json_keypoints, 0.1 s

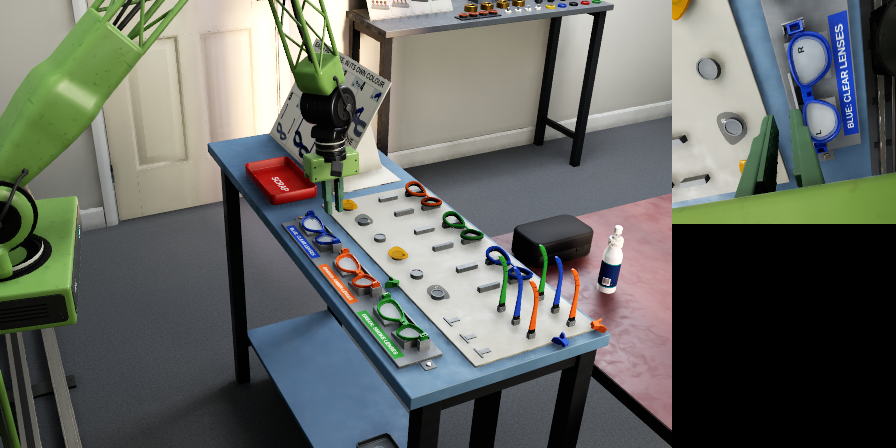R 715 145 904, 3 -13 -99, -99 -16 0, 15. Base. Camera 342 -1297 1705, 22 85 -49, 97 -25 1
{"arm": {"points": [711.7, 161.3, 1022.4, 731.9, 148.2, 903.6, 697.8, 142.5, 903.5]}, "base": [0.0, 0.0, 0.000]}

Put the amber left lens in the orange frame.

{"arm": {"points": [741.4, 203.0, 1026.8, 776.1, 199.5, 907.3, 710.8, 188.1, 907.1]}}
